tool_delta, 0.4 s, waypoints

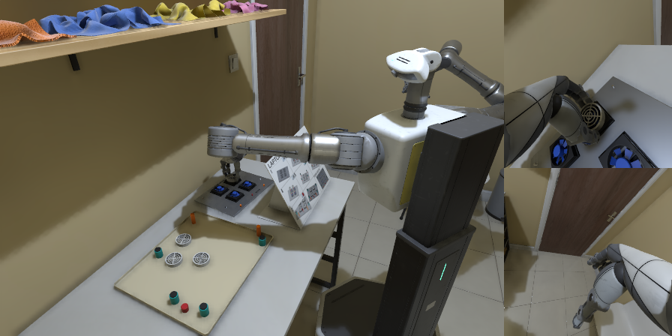R 783 457 1490, 0 100 0, -46 0 89, 104, tips 9 -10 133, 25 112 135, 7 113 135, -11 113 131. L -133 777 1298, 0 100 -1, 67 0 -74, 56, tips 13 -14 134, 26 -86 135, 7 -87 136, -11 -47 60. Base. Camera 819, -2 49 87, 100 5 0

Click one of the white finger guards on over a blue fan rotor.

R500500500 L500500490500500500508t500503500i500496500m500496500r500503507 B500500500
